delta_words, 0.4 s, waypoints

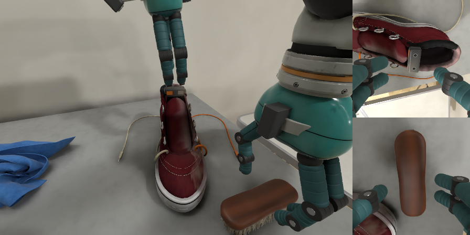R 127 194 142, 0 100 1, 36 1 -93, 57, tips 0 -38 145, 12 36 146, -12 36 147. L -9 70 306, 11 98 15, -15 -14 98, 55, tips 0 37 145, 12 -36 146, -12 -36 147. Base. Head -12 30. Camera 1060, 0 50 86, 100 0 0

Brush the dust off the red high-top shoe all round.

R left 2 down 41 open 1t500500500i500500500m500500500 L right 0 open 1t500500499i500500500m500500500
